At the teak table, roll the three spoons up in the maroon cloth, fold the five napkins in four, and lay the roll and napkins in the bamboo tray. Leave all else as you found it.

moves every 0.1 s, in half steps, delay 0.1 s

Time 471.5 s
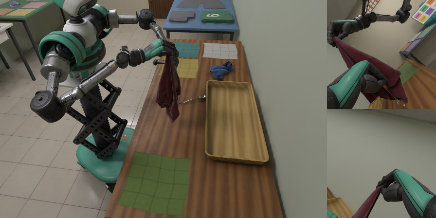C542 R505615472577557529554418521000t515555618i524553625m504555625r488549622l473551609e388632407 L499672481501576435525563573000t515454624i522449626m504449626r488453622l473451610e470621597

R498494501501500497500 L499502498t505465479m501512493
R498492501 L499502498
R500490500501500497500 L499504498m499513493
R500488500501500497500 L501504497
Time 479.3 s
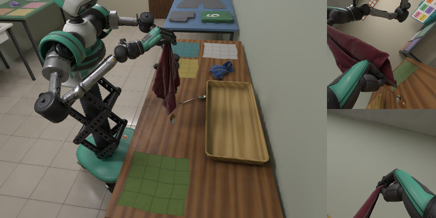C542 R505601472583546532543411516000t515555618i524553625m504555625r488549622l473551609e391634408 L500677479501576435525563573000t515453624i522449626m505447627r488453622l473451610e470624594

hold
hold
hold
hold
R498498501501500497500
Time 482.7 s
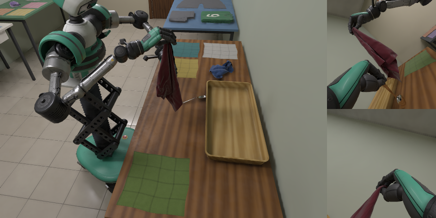C542 R505601472583546532543411516000t515555618i524553625m504555625r488549622l473551609e391634408 L502670504527572436491568573000t515453623i522449626m505447627r488453622l473451610e457631627

L510504531495470498500
L511504530495470498500
L512506532496468497500
L514504531495466496500
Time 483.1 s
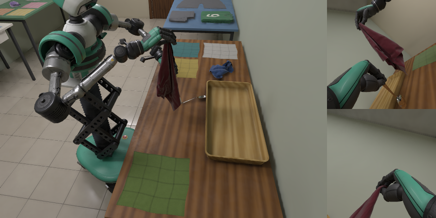C542 R505601472583546532543411516000t515555618i524553625m504555625r488549622l473551609e391634408 L505671510540570441477570568000t515453623i522449626m505447627r488453622l473451610e448645632

L514506531495462494500
L516506530493462495500
L517508532495460496500
L518508529495460496500e442570467
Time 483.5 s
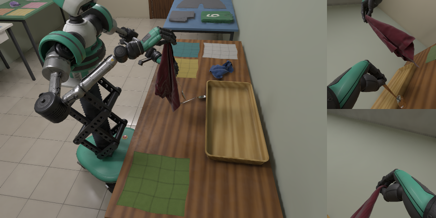C542 R505601472583546532543411516000t515555618i524553625m504555625r488549622l473551609e391634408 L508672518556567451464573558000t515453623i522449626m505447627r488453622l473451610e435661631

L517508527495458494500e443566460
L518508527493458495500e443564451
L518508527495458494500e445560443
L518508527495458494500e447556437
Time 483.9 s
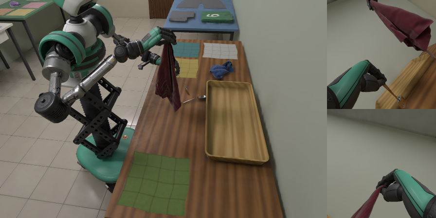C542 R505601472583546532543411516000t515555618i524553625m504555625r488549622l473551609e391634408 L513673524570564467451576543000t515453623i522449626m505447627r488453622l473451610e424674624

L517508525495458494500e451550433
L519508524495458494500m500515491e457542430
L518510522495458494500e465534428
L520510521495460494500
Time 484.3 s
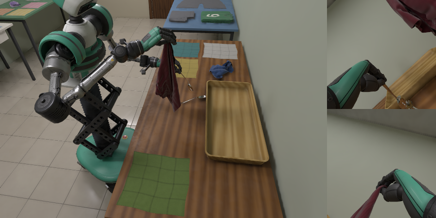C542 R505601472583546532543411516000t515555618i524553625m504555625r488549622l473551609e391634408 L517675531579560486444579525000t514452623i522449626m502448627r488453622l473451610e415684612

L520510521495460494500t502506501i499501499m503501499r500496500l500496500
L521508518496460493500
L519510519496462493500t501504501i499503499e507506449
L519508519496464493500t504473486i498518492m502509495e525498466
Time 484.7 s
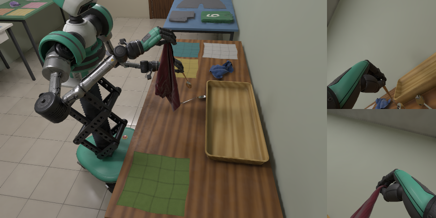C542 R505601472583546532543411516000t515555618i524553625m504555625r488549622l473551609e391634408 L521678537582557507443582506000t515456624i521447626m503448626r488450622l473448610e410688599

L519510519496464493500t506462479i497524489m501514493r500502500l499501500e537494476
L519510519495466496500t506462479i498525488r500504500l500503500e542492476
L518512518495468496500l500504500e543490478
L516510518497468495500i497524488m496517490e543488478
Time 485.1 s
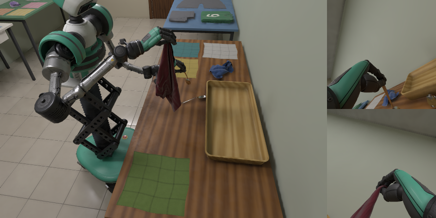C542 R505601472583546532543411516000t515555618i524553625m504555625r488549622l473551609e391634408 L525680542580554525447584490000t516454624i522448626m510446628r487452622l472449610e416687593

L516510517498470496500m496518490e542486480
L514510518498472496500m497517490e539486480
L513512516498476496500m501516491e529488478
L513514516498478496500t501504501i499502499m501502498r500496500l500496500
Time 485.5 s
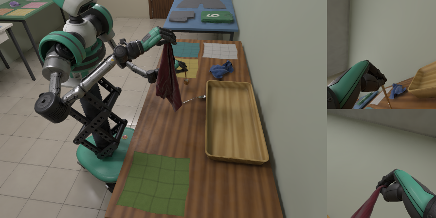C542 R505601472583545532543411516000t515555618i524553625m504555625r488549622l473551609e391634408 L528682546576552540453585478000t515452623i522449626m504448627r488453622l473451610e425685589

L512512514498480496500t506466480i496524488m501515492r500500499l500500499
L509512513499482498500t501499499i498505498m500504498r500497500l500498500
L506514511501486497500t501493497i498508497m501504497r500498500l500498500
L503514510501488497500t501506501i499502499m503500499
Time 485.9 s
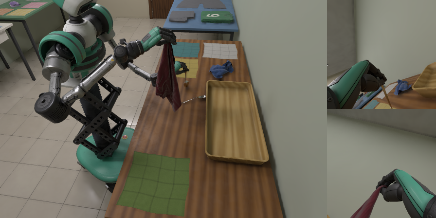C542 R505601472583545532543411516000t515555618i524553625m504555625r488549622l473551609e391634408 L530684549571551549458586471000t514452623i522447627m502449626r488451621l473449609e428683584

L503522510502490499500t502487494i499512495m502505497
L504524512502492499500t506464479i497526487m502514493r500504500l500503500
L503528510502494499500i497525488r500504500
L502528508501494497500t506474486i497518492m501508496r500499500l500499500
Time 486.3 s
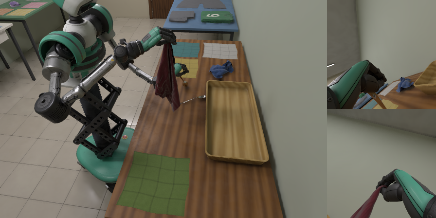C542 R505601472583546532543411516000t515555618i524553625m504555625r488549622l473551609e391634408 L530689551568549554461587470000t513450622i522450625m502451625r487451622l472449610e429682581

L501528506501494497500t504496498i499505498m502502499
L500526504503496496500t503499499i499504498m502501499
L499522503502496499500t503494497i498506497m502503498l500499500
L499516503t504483492i497513494m501506497
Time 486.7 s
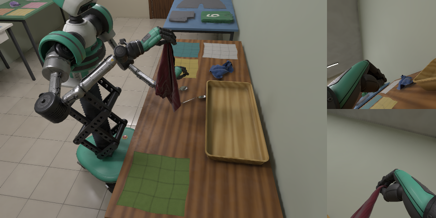C542 R505601472583545532543411516000t515555618i524553625m504555625r488549622l473551609e391634408 L531694553567547557464588470000t513450622i522450625m503450625r488449622l473447609e430682579

L501508502t506474485i497518491m501509495
L501502502500500500500t504480488i499515493m501507496
Lt503492496i502507498m501504499
Lt502499498i502503499m501502499
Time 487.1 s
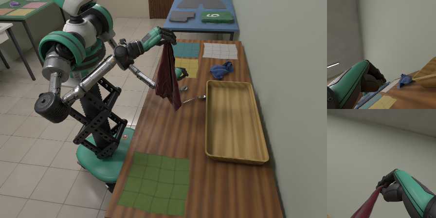C542 R505601472583545532543411516000t515555618i524553625m504555625r488549622l473551609e391634408 L531696553567547558464588469000t511449621i518451624m502449625r487449622l473447609e430682578

Lt503503500i505499501m501501500
Lt500508501i502497501m500499501
Lt500505500i501497501m500499501
Lt499504500i501498501
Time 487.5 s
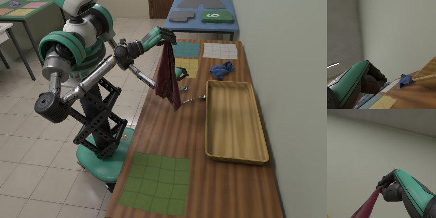C542 R505601472583546532543411516000t515555618i524553625m504555625r488549622l473551609e391634408 L531696553567547558464588469000t513452621i523450625m503450625r487449622l473447609e430682578

L497500499t499504501i501498501
L497498499500502500500t499507501i502495501m499496501r500499500l500499500
L496496497500506500500t498513502i501488503m499492502r500494500l500494500
L494494497499510503500t498512502i501490502r500496500l500496500
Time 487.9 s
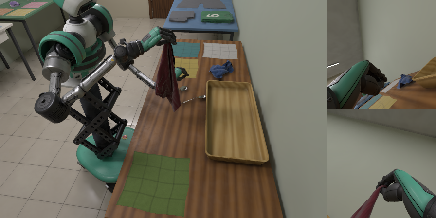C542 R505601472583546532543411516000t515555618i524553625m504555625r488549622l473551609e391634408 L530695553567547557464588470000t513455620i524448626m502449626r487448622l473447609e430682578

L490494494497512504500t500510501i500492501m500493500r500494500l500494500
L488492490497516504500t501503501i499498500m501498499r500497500l500497500
L485490490499518503500t502503501i498498499m501497499r500495500l500495500
L485486488497522504500i498500499r500497500
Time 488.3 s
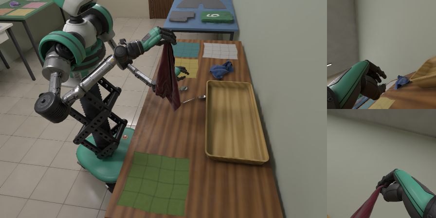C542 R505601472583545532542411516000t515555618i524553625m504555625r488549622l473551609e391634408 L529694551571549550459587472011t512466622i524439628m502441626r487442622l473440609e427684583

L483486489498524505500t501502501i498499499m501497500r500497500l500496500
L482484487498526505500i499499499l500498500
L479484486497528506500t501502501i499498499m501497500r500497500l500498500
L478482484497532506500m500499500r500498500
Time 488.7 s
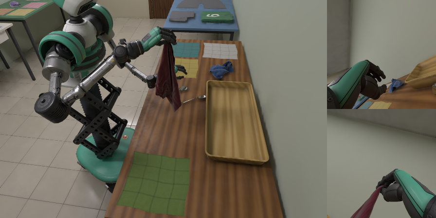C542 R505601472583545532542411516000t515555618i524553625m504555625r488549622l473551609e391634408 L525692548577553537452585478015t513468623i522438626m504438626r487439622l472436609e423685591

L478482484497532506500t501502501i499498499m500498499r500497500l500497500
L477482483497534506500t501500501i499499500r500499500l500499500
L477480483495536507500t501502501i500498500m500497500r500497500l500497500
L477478483495536507500t501500500i500499500m500499500r500499500l500499500e493488560
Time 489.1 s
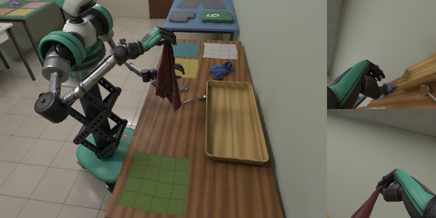C542 R505601472583545532542411516000t515555618i524553625m504555625r488549622l473551609e391634408 L521688543580557517444582488019t515470625i521436625m504436625r487436622l472434609e418686601

L476478481495536507500t500503500i500497500m500497500r500497500l500497500e497484560
L476480481497538508500t500500499i500501500m500501500r500501500l500501500
L476480481497538508500t500504500i500497500m500497500r500497500l500497500
L476478481495538507500t500501500i500500499m501500500r500499500l500499500
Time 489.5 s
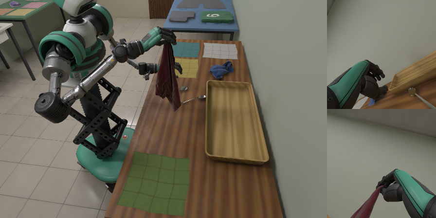C542 R505601472583545532542411516000t515555618i524553625m504555625r488549622l473551609e391634408 L516685539578562495438578502022t515471624i521435626m504435625r487434622l472433609e417683612

L476478481495538507500t500504500i500495500m500496500r500495500l500495500
L476480481496538509500t500501500i500499500m500499500r500499500l500499500
L479480482496536509500t500504500i500496500m500496500r500496500l500496500
L479480482495534507500t500501500i500499500m500499500r501500500l500500499
